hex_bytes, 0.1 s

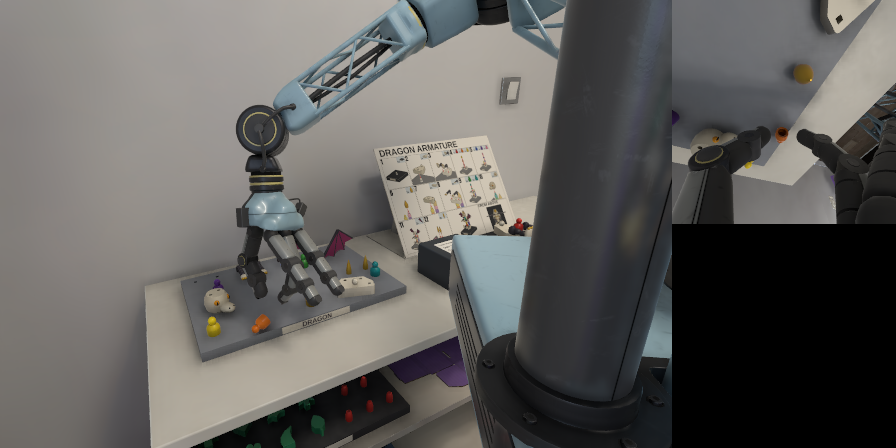R -129 329 587, -1 97 -23, 81 -13 -57, 34, tips 0 -30 176, 30 124 157, 0 28 178, -30 125 157. Camera 409, -1 34 94, 100 4 0

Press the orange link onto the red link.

7DB8077FE8148E281AC68800800800800800800800800800800800800
